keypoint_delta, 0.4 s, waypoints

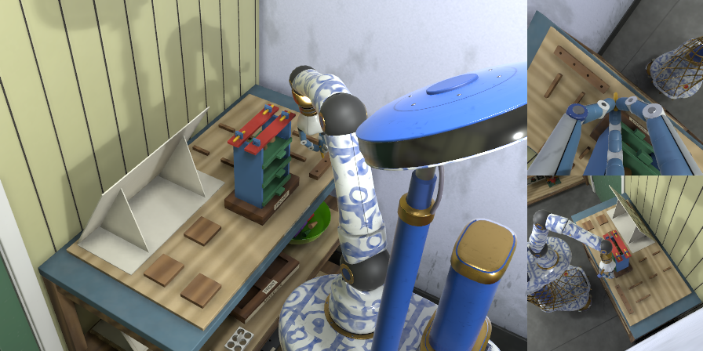R 162 1115 1373, 23 96 14, -40 23 -89, 3, tips 0 -9 146, 9 5 146, -8 4 146. Base. Camera 1290, 0 67 75, 100 0 0

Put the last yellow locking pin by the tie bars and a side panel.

R428461403557455550571461558t500507496i490494495m510495495 B500500500
